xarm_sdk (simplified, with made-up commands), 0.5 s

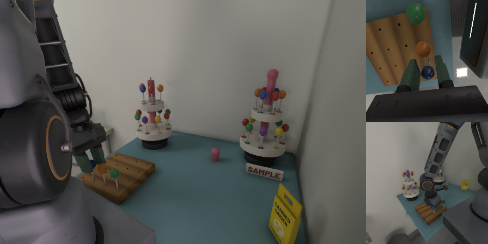R 252 190 91, 2 -24 -97, -99 -11 0, 31. Base. Camera 20 -264 385, 78 52 -36, 55 -84 -1
arm.set_servo_cartesian([252.4, 190.3, 91.2, 179.9, -13.9, -83.6])
arm.set_gripper_position(283)
base.move(0.0, 0.0, 0.0)

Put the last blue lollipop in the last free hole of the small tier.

arm.set_servo_cartesian([252.7, 189.9, 96.2, 179.9, -13.8, -83.5])
arm.set_gripper_position(147)
